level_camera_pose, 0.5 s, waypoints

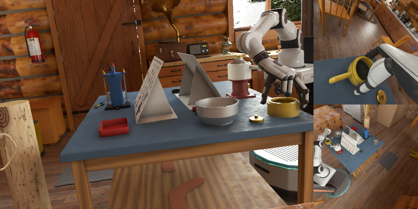R 498 318 1126, -1 100 0, 75 1 -66, 136, tips 21 -14 176, 34 146 178, 9 146 178, -14 57 94, -30 55 85. Base. Camera 1097, -3 23 97, 99 11 0
R625579531499600500575501434136t500500500i500500500m500500500r500500500l500500500 B500500500

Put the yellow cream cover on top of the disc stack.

R624579532499600500575501434118t500512501i500490500m500491500r500500499
